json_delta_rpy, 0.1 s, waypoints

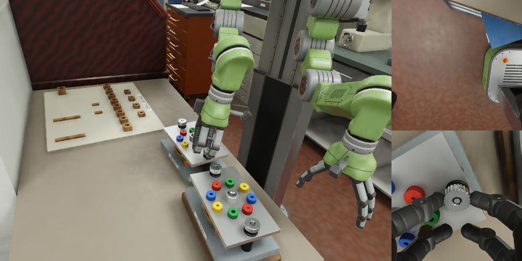R 505 169 97, 16 -11 -98, 60 80 0, 23, tips 18 -19 147, 18 20 146, -18 12 144, -18 -13 144. L 358 468 72, 0 0 -100, 0 -100 0, 126, tips 18 74 147, 18 -74 147, -18 -74 147, -18 74 147. Base. Camera 914 590 520, -57 -63 -53, -77 64 7

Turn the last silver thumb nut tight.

{"right": {"position": {"x": -0.3, "y": -0.9, "z": 0.1}, "rotation": {"roll": 0.0, "pitch": 0.0, "yaw": 0.2}, "grip": 0.07, "thumb": {"thumb_x": 0.0, "thumb_y": 4.0, "thumb_z": -1.0}, "index": {"index_x": -1.0, "index_y": -7.1, "index_z": -1.1}, "middle": {"middle_x": 0.0, "middle_y": 1.0, "middle_z": 0.8}, "ring": {"ring_x": 0.0, "ring_y": -1.0, "ring_z": 0.8}}, "left": {"position": {"x": -0.5, "y": -0.7, "z": 0.6}, "rotation": {"roll": 0.1, "pitch": -0.1, "yaw": 0.0}}, "base": {"forward": -0.1, "left": 0.0, "turn_left": 0.0}}
